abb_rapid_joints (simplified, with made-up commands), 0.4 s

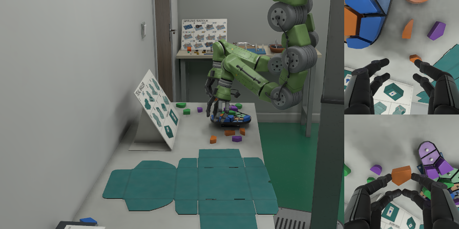R joints 3 -16 49 75 145 131 -27, 480 -167 103, 9 21 -97, -94 35 -1, 37, tips 18 -27 146, 18 27 147, -18 8 141, -18 -8 141. L joints -27 -23 28 108 113 134 103, 389 122 95, 23 21 -95, -67 74 0, 53, tips 18 35 147, 18 -35 147, -18 -34 147, -18 35 147. Torso joints 760. Base. Camera -133 1894 769, 36 -87 -34, -93 -37 -3
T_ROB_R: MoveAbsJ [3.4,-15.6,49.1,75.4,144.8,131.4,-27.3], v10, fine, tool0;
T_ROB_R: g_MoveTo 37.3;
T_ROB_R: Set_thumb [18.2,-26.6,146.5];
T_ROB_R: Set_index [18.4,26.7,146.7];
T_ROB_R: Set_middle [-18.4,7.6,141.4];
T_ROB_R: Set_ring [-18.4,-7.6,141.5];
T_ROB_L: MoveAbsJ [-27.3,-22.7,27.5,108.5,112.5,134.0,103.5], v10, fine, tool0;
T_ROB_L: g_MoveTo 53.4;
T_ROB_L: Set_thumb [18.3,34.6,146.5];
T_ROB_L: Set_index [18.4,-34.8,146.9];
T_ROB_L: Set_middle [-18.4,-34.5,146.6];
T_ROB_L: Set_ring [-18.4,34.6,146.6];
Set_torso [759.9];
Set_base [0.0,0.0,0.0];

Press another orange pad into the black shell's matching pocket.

T_ROB_R: MoveAbsJ [-8.2,-28.6,49.7,89.5,144.2,131.1,-15.7], v300, fine, tool0;
T_ROB_R: g_MoveTo 22.4;
T_ROB_R: Set_thumb [18.2,-11.5,142.2];
T_ROB_R: Set_index [18.4,5.2,140.1];
T_ROB_R: Set_middle [-18.4,7.2,141.3];
T_ROB_R: Set_ring [-18.4,-7.2,141.4];
T_ROB_L: MoveAbsJ [-18.1,-26.2,20.5,113.0,122.8,116.0,104.5], v200, fine, tool0;
T_ROB_L: g_MoveTo 53.8;
T_ROB_L: Set_thumb [18.3,34.1,146.5];
T_ROB_L: Set_index [18.4,-34.5,146.8];
T_ROB_L: Set_middle [-18.4,-34.6,146.6];
T_ROB_L: Set_ring [-18.4,34.3,146.6];
Set_base [0.0,-0.1,0.0];
